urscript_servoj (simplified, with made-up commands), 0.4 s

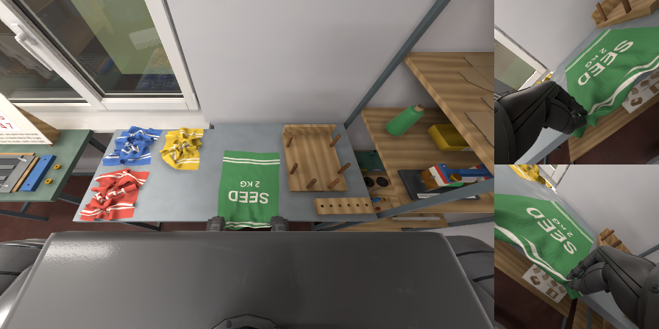R joints -38 22 -37 110 -58 -42 75, 218 -109 33, 18 0 -98, 98 1 18, 0, tips 11 32 105, 20 40 105, 2 40 106, -8 36 47, -18 35 43. L joints -15 36 -68 109 -52 -64 93, 217 105 33, 18 0 -98, -98 0 -18, 0, tips 13 -29 104, 21 -38 104, 5 -37 105, -8 -36 47, -18 -35 43. Torso joints 851. Base. Head 0 62. Camera 113 0 762, 47 0 -88, 0 -100 0
right: servoj([-0.6580, 0.3760, -0.6417, 1.9142, -1.0160, -0.7284, 1.3079])
right: rq_move(255)
right: set_thumb([0.011, 0.032, 0.105])
right: set_index([0.020, 0.040, 0.105])
right: set_middle([0.002, 0.040, 0.106])
right: set_ring([-0.008, 0.036, 0.047])
right: set_little([-0.018, 0.035, 0.043])
left: servoj([-0.2580, 0.6352, -1.1849, 1.9096, -0.9095, -1.1240, 1.6316])
left: rq_move(255)
left: set_thumb([0.013, -0.029, 0.104])
left: set_index([0.021, -0.038, 0.104])
left: set_middle([0.005, -0.037, 0.105])
left: set_ring([-0.008, -0.036, 0.047])
left: set_little([-0.018, -0.035, 0.043])
set_torso([0.851])
set_base([0.000, 0.000, 0.0000])
set_head([0.0006, 1.0806])

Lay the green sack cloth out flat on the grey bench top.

right: servoj([-0.6853, 0.3708, -0.6406, 1.8974, -1.0685, -0.7131, 1.3517])
right: set_thumb([0.015, 0.053, 0.097])
right: set_index([0.017, 0.031, 0.101])
right: set_middle([0.005, 0.031, 0.101])
right: set_ring([-0.009, 0.037, 0.047])
left: servoj([-0.2809, 0.6334, -1.1941, 1.8950, -0.9430, -1.1250, 1.6588])
left: set_thumb([0.015, -0.048, 0.097])
left: set_index([0.017, -0.030, 0.101])
left: set_middle([0.004, -0.030, 0.100])
left: set_ring([-0.009, -0.036, 0.047])
left: set_little([-0.018, -0.034, 0.044])
set_base([0.000, 0.000, 0.0001])
